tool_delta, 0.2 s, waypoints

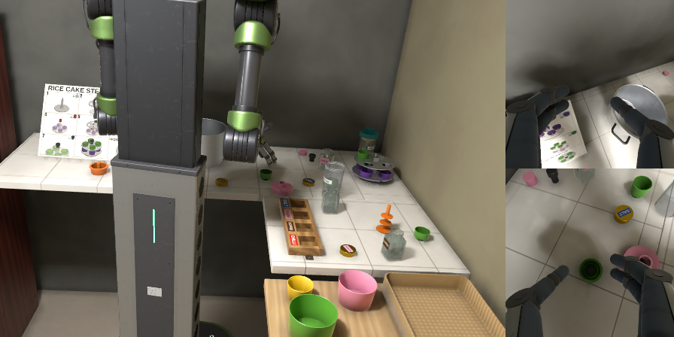R 111 717 1699, 49 84 24, 48 -2 -88, 60, tips 0 -39 145, 12 38 147, -12 37 146. L -365 461 1865, 30 65 70, 92 0 -39, 60, tips 0 39 145, 12 -38 147, -12 -38 146. Base. Camera 1708, 3 41 91, 100 -8 0

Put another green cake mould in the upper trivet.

R468499548500500500501t500500500i500500500m500500500 L500501500501500500501t500500500i500500500m500500500 B500500500
